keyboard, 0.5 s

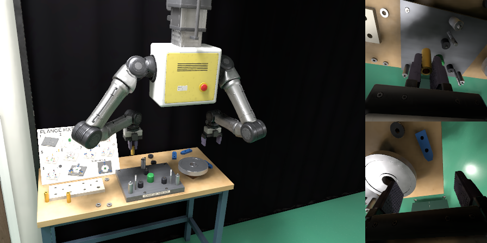R 229 783 1676, 0 100 0, 92 0 40, 94. L -225 753 1494, 0 100 0, 92 0 40, 18. Base. Camera 945, 2 37 93, 100 -7 0

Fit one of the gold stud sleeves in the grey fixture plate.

L> d57 f20 w35 x18
